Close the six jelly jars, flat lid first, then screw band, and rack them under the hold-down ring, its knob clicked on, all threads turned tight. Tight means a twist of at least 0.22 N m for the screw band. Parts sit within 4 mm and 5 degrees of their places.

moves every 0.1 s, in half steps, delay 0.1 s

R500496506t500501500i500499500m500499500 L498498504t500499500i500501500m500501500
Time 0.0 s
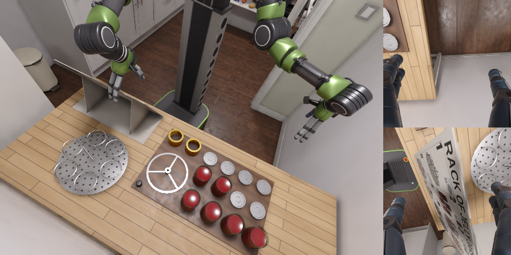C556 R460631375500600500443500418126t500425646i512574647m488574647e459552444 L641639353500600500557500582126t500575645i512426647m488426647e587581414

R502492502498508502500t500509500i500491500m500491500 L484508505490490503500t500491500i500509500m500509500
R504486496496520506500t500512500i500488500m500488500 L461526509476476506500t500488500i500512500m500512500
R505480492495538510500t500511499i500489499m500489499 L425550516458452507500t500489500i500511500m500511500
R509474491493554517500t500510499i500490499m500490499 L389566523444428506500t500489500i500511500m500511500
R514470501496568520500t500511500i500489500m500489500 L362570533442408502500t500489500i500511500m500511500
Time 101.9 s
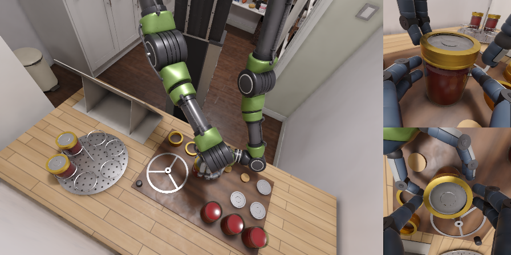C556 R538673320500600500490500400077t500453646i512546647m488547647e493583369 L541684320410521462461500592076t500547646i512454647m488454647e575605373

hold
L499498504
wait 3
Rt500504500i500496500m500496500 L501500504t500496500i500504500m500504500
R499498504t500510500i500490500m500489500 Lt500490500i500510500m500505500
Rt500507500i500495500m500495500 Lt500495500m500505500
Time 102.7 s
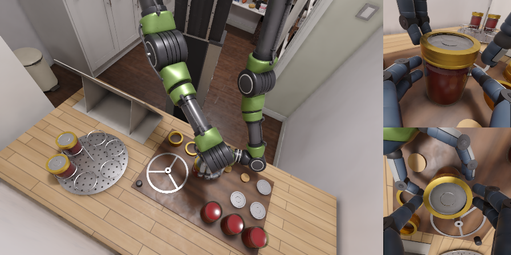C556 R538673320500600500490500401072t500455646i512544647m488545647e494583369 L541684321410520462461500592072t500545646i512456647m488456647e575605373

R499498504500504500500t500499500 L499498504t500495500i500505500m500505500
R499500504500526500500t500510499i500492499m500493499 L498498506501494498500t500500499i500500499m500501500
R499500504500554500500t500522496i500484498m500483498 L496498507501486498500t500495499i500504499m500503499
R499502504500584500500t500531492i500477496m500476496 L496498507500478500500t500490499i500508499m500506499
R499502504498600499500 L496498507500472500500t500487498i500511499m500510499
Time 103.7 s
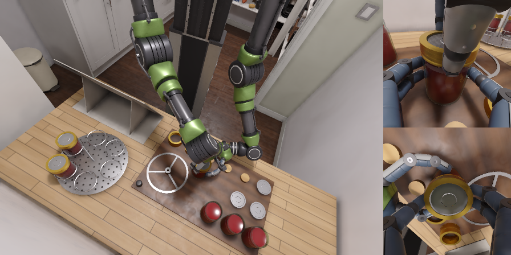C556 R539673320499600500413499450064t500460645i512541646m488541647e481596385 L540685322422521441440500580064t500540645i512459647m488459646e567607391

R498502501499616498500 L497498505498466499500
R498502501498616499500 L497498505499466502500
R498502501498612499500 L497498505499468502500
R499500502498600499500 L497498503500472500500
R501500502499582498500 L498498501500476500500
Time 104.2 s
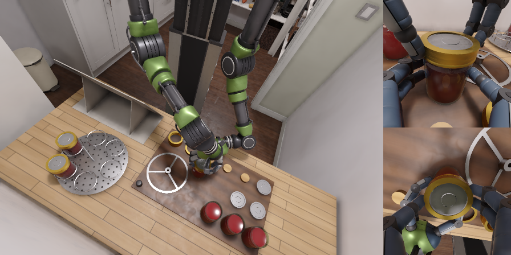C556 R538673319499600500406499534064t500461645i512541646m488542647e476602396 L540685322438521425423500564062t500540645i512460647m488461646e561606401

R503500505499554498500 L498498499498482499500
R502502507499530498500 L497500497
hold
hold
hold
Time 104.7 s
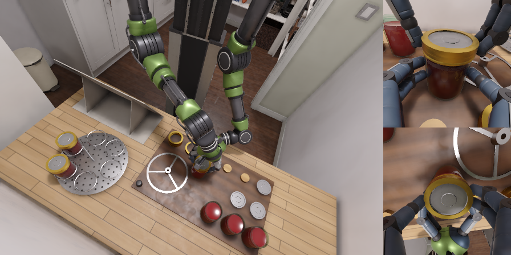C556 R538673319500600500416500555064t500461645i512541646m488541647e475603399 L540684323443521421419500558061t500539645i512460647m488462646e559606404

hold
Lt500495500i500506500m500504500
Lt500501500i500500501m500500501
Lt500502500i500498500m500498500
R503498505 L501498498t500502500i500497500m500497500
R503476505 L510490515500500500500t500502500i500496499m500496499
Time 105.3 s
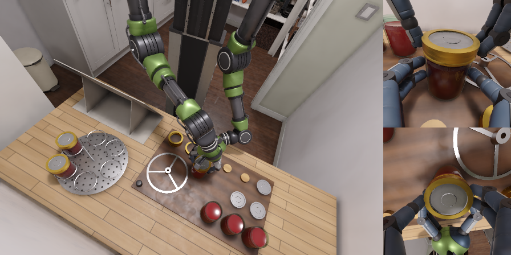C556 R538673319500600500417500555064t500460645i512541646m488541647e475603399 L540685322444521420418500558066t500542645i512458647m488460647e559606404

R494450507 L524480535500504500500t500504501i500496500m500495500
R462434513500500500500 L537466555500506500500t500504501i500498500
R418436522 L544458559503508497500
R377454534 L555456521524512481500t500501500
R355468538 L563460467547512465500
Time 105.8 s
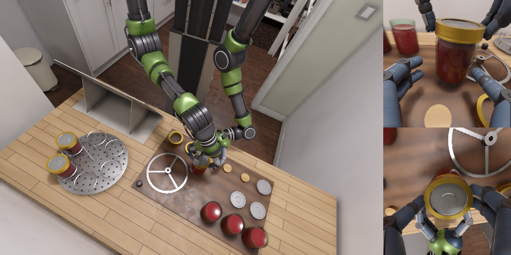C556 R529663322500600500417500555064t500460645i512541646m488541647e469605406 L548679330441524423421500561075t500547645i512455647m488455647e551605407

R347480540 L571470419567494451500
R347488540 L574478400576466448500
R347492540 L570486400577438452500
R346494542501498502500 L564492407576420462500
R346494542 L561500409576414472500
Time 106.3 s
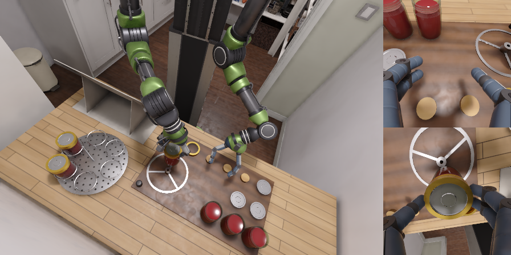C556 R497661330501600500417501555064t500460645i512541646m488541647e459607423 L563676312473576441409500541075t500547645i512455647m488455647e556605410

R346496542 L565508403580414480500
R347498540 L568518398586422489500
R347498540 L568522400584430495500
R347498538 L557518418570446502500
R345498540 L540512442551464503500
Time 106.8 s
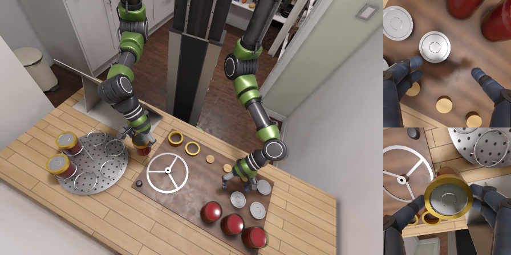C556 R466661338501600500416500555064t500460645i512541646m488541647e461606434 L576680293502599487401501489075t500547645i512455647m488455647e568607383

R344498542 L522504471528480503500
R344498544499498504500
R344498544
R351498541501498502500
R373498535
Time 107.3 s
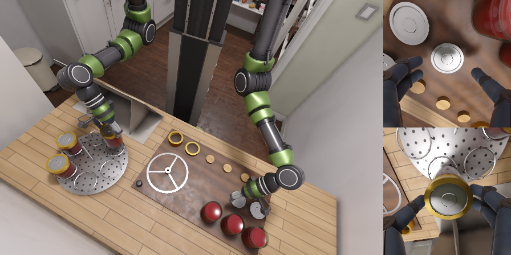C556 R437661346500600499416500554064t500460645i512541646m488541647e465606431 L579681290501600500402501480075t500547645i512455647m488455647e571605373

R403498524
R440498515
hold
hold
hold
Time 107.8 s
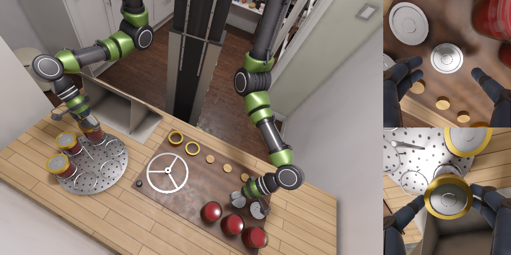C556 R422661350500600500416500554064t500460645i512541646m488541647e462607426 L579681289502600500402502480075t500547645i512455647m488455647e571605373

hold
hold
hold
R500512500 L499514502t500499500m500501500
R502528501 L501530502t500495500i500503500m500504500
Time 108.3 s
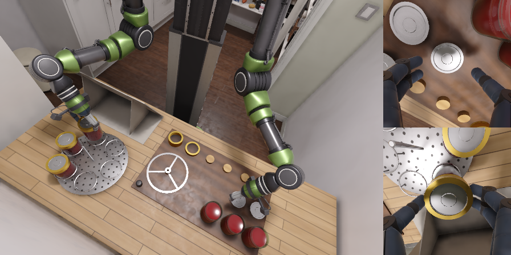C556 R421661350499600501416499554064t500460645i512541646m488541647e462607426 L579681289502600500402502480075t500547645i512455647m488455647e571605373

R504544501 L501544502t500498500i500502500m500501500
R504548501 L502548501t500495500i500504500m500503500
R502546501 L500546500500500500500t500501500i500500499m500499500
R500538500 L499540502
R499524502 L499526502m500499500
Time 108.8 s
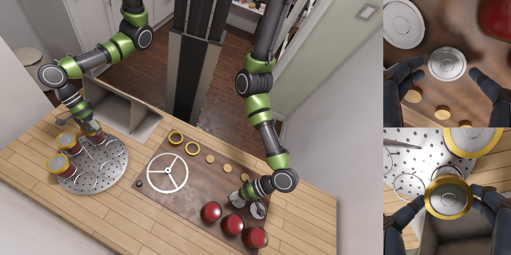C556 R422671350500600501416499554064t500460645i512541646m488541647e462607425 L579691289502600500402502480070t500544645i512457646m488457647e572604370

Li500499500
hold
hold
R501500502t500522496i500481497m500480497 Lt500496500i500505500m500504500
Rt500508499i500494499m500493499 Lt500495500m500505500
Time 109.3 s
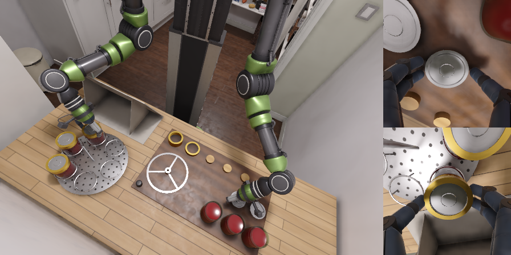C556 R422673350499600501416499554064t500460645i512541646m488541647e462607425 L579693289502600500402502480070t500544645i512457646m488457647e573604369

Rt500499500i500501500m500501500 Lt500495500i500505500m500505500
R501496502t500498500i500502500m500502500 Lt500498500i500501500m500501500
R501476504501498502500t500497500i500503500m500503500 Lt500498500i500502500m500501500
R508452508503494505500t500496500i500503500m500503500 Lm500502500
R530426512506488510500t500494500i500504500m500504500 L499496502
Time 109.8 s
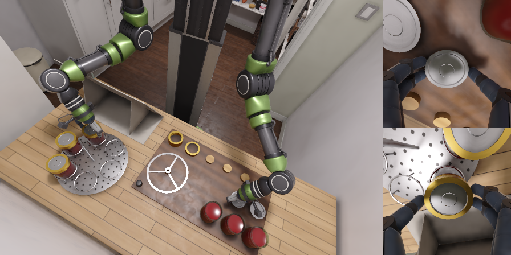C556 R422670350498600501415498553071t500457645i512545646m488545647e462607426 L579693289502600500402502480063t500540645i512461646m488461647e573604369

R556412517509486513500i500502500m500501500 L501490502t500498500
R584400512507488512500 L501482502i500502500
R600394504503492511500 L501470502
R612392498500496508500t500500501 L498454501
R616394499498498506500 L494436500
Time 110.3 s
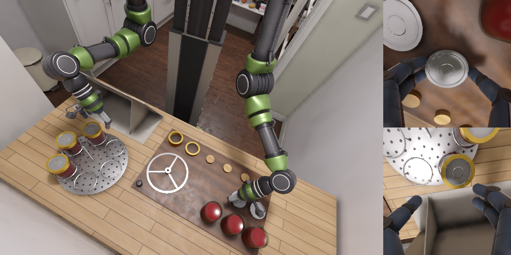C556 R436652352490599504412489547078t500452645i512546646m488547647e465606434 L579690289502600500402502480062t500540645i512461646m488461647e572604371

R618396506499498504500 L483422495500498500500
R620398515501496504500 L469414492
R620404530503492503500 L452418487500496500500
R621412544505486503500 L434426483500496500500
R617440568506472500500 L421442477500494500500
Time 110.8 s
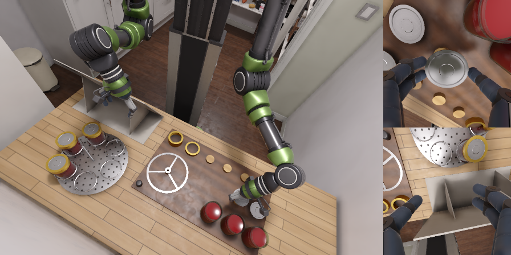C556 R462629355485599505411484543077t500452646i512546646m488546647e460606439 L573673287502600500402502479062t500540645i512461646m488461647e570605374

R610474591505456495500 L412456475
R598518608503440488500 L406468471500494500500
R583550617501428482500 L406476473
R566572617500424477500 L413484475499496502500
R554580609500426475500 L425490478499496502500
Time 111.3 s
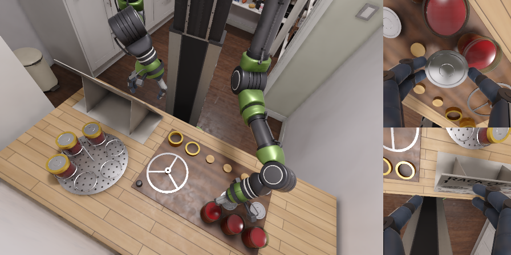C556 R481630372488599501401488509077t500452646i512546646m488546647e452601455 L556666282502600500403503476062t500540645i512461646m488461647e566605372

R539572587501438480500 L442496483
R529558563502454484500 L459498489
R517534538503472490500 L477498494
hold
hold
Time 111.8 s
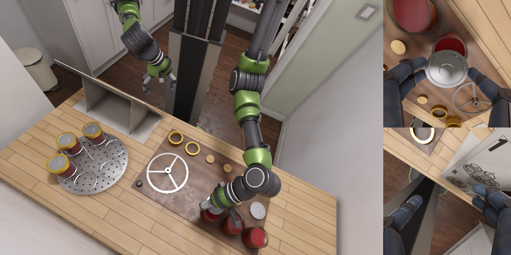C556 R488642387500600500404500472077t500452646i512546646m488546647e446596464 L546666279502600501403502474062t500540645i512461646m488461647e565604369

R501502504
hold
hold
L502504494
L505510487
L507514481
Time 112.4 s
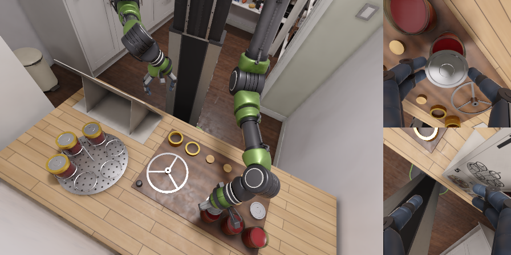C556 R488643387500600500404500472077t500452646i512546646m488546647e446596464 L546666278502600500403502474062t500540645i512461646m488461647e565604368

L507518483
L505524489
L502528494
L500522500
L499512502
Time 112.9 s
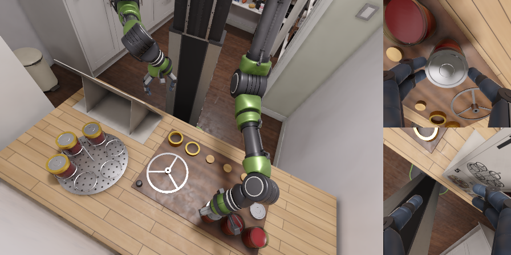C556 R488643387500600500404500472077t500452646i512546646m488546647e446596464 L547671275502600501403502474062t500540645i512461646m488461647e565603365

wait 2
Li500501500
Lt500499500m500501500
L499500502500498500500t500501500i500499500m500499500
L499496504t500502500i500498500m500497500
L495480513t500504500i500496500m500496500
L488462530t500505500i500495500m500495500
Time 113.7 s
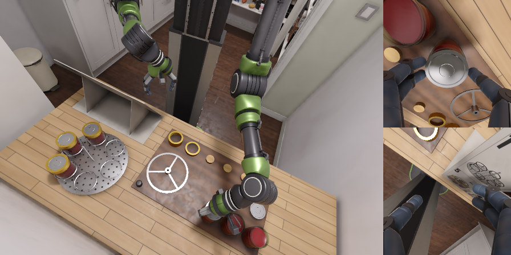C556 R488643387500600500404500472077t500452646i512546646m488546647e446596464 L546671276502600501404502473066t500542645i512459646m488459647e565603366

L470466569t500505500i500494500m500495500
L453480608
L438498641499502502500t500502500
L433504654
L430510657
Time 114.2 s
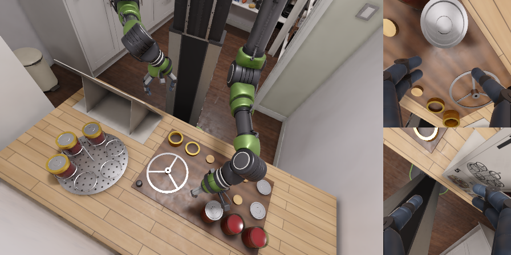C556 R488643387500600500404500472077t500452646i512546646m488546647e446596464 L537667296501600500404501474076t500547645i512454646m488454647e565607386

L430514657
L430520657
L430524657
L430528655
L433532654
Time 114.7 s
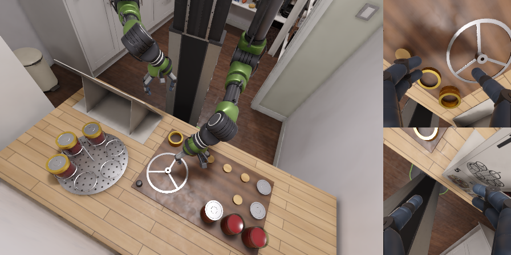C556 R488643387500600500404500472077t500452646i512546646m488546647e447596464 L521672332502600500403502474076t500547645i512454646m488454647e574605411

L434536650
L438540641
L450536613501500504500
L464528582
L480516546
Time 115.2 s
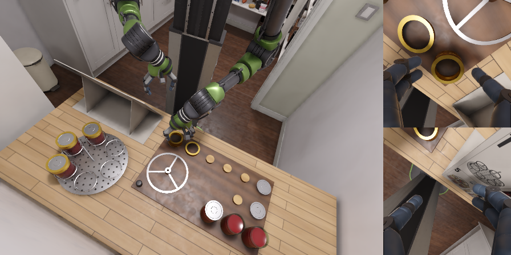C556 R488642388500600500404500472077t500452646i512546646m488546647e446596464 L511679355501600500403501474076t500547645i512454646m488454647e591601414

L488508522
hold
hold
hold
hold
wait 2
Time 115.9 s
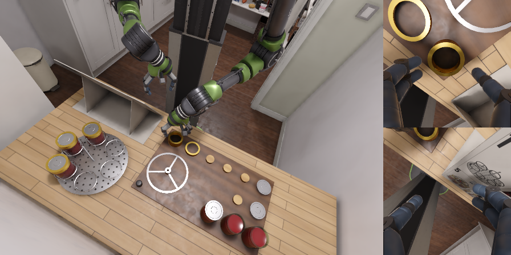C556 R488642388500600500404500472077t500452646i512546646m488546647e446596464 L510680357500600500403500474076t500547645i512454646m488454647e592601413

L502502499
hold
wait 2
L500514500
L500528500
L500540500
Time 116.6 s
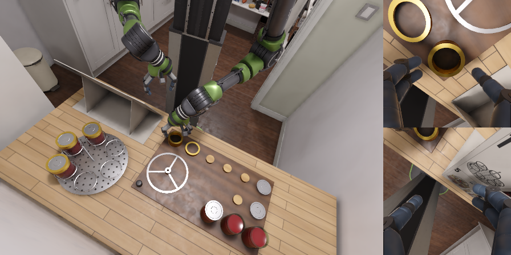C556 R488642388500600500404500472077t500452646i512546646m488546647e446596464 L510681357500600500404500474076t500547645i512454646m488454647e592601413

L500542500
L500540500
L500536500
L500524500
hold
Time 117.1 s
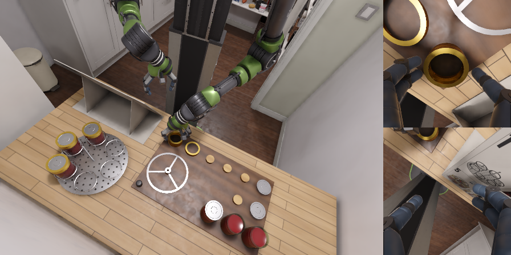C556 R488642387500600500404500472077t500452646i512546646m488546647e446596464 L510689357500600500403500474076t500547645i512454646m488454647e590602411

L499504502
hold
hold
hold
Lt500492500i500509500m500508500
Lt500498500i500502500m500501500
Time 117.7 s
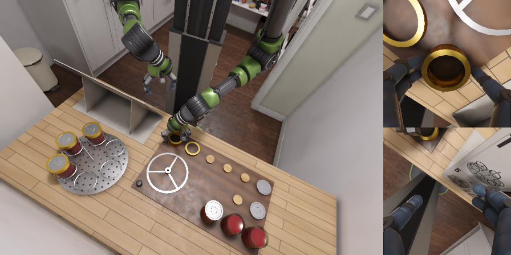C556 R488642387500600500404500472077t500452646i512546646m488546647e446596464 L510690357500600500403500474070t500544646i512457647m488457647e590602411

Lt500494500i500505500m500504500
Lt500500499i500501500m500505500
L500498500500498500500t500500499i500501500m500505500
Lt500497500i500502500m500501500
L500494500t500491500i500505500m500503500
L500486500t500486499i500509499m500507499
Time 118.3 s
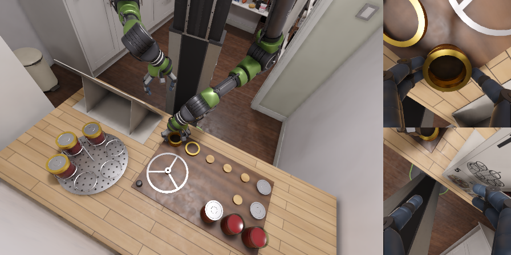C556 R488642387500600500404500472077t500452646i512546646m488546647e446596464 L510690357500600500404500473068t500543645i512458647m488459647e590602411

L502468501t500487499i500510499m500509499
L502448499500496500500t500487499i500512499m500511499
L508414486500488500500
L513390466500478500500
L528386431500466500500
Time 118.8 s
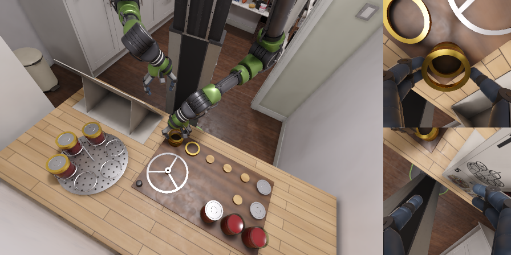C556 R488643387500600500404500472077t500452646i512546646m488546647e446596464 L510680356500600500405500470065t500541645i512459646m488459647e592601414

L543404400501458498500
L554436372501454498500
L560462357499454498500
L562484349499454498500
L565494348499454498500
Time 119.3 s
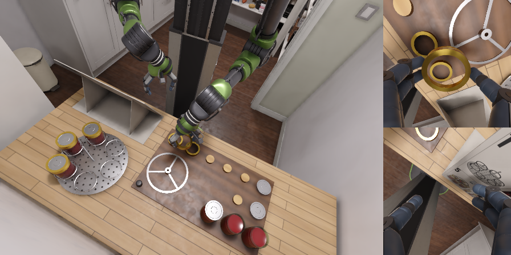C556 R488642388500600500404500472077t500452646i512546646m488546647e446596464 L521664331500600500420500441065t500541645i512459647m488459647e579603415

L565500348498454499500
L565500346498454499500
L565500346498454499500
L565500348499454498500
L564500351499456498500
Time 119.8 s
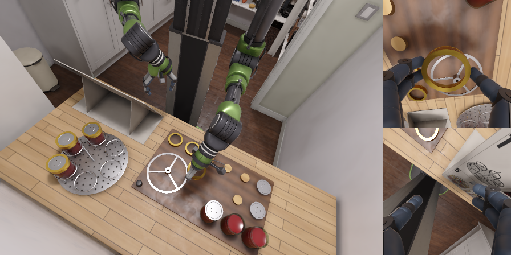C556 R488642387500600500404500472077t500452646i512546646m488546647e446596464 L532664303499600501440500420065t500541645i512459647m488459647e567607397

L560498359499458498500
L549498383499466498500
L537498413498474499500
L521500450498484499500
L510498478
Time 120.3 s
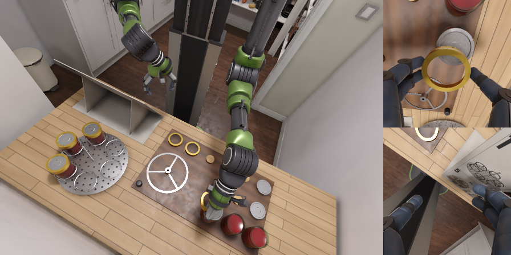C556 R488643387500600500404500472077t500452646i512546646m488546647e446596464 L543664278500600501463500407065t500541645i512459647m488459647e563606378

hold
hold
hold
hold
L506504500499496498500
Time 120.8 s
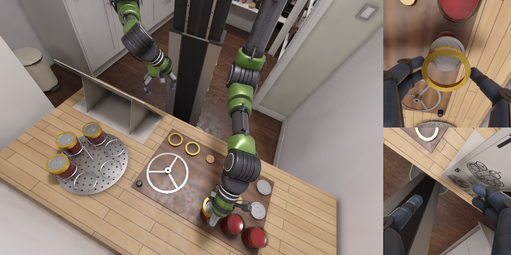C556 R488643387500600500404500472077t500452646i512546646m488546647e446596464 L543664276500600500465500406065t500541645i512459647m488459647e563606378

L513510497499492498500
L518514496501490496500
L518514496501490496500
L513514497501492498500
L506516500
